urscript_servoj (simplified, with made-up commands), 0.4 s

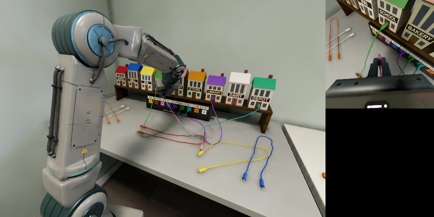R joints 18 12 -5 99 43 51 -76, 602 -99 163, 55 33 -77, 51 -86 0, 10. Torso joints 310. Base. Camera -112 -253 430, 88 19 -43, 21 -98 1
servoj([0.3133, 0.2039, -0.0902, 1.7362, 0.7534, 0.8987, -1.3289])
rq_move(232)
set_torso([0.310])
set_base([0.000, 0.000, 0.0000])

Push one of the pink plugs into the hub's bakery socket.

servoj([0.1455, 0.2292, -0.1163, 1.7811, 0.6230, 0.5911, -0.9154])
rq_move(255)
set_base([0.000, 0.000, -0.0006])
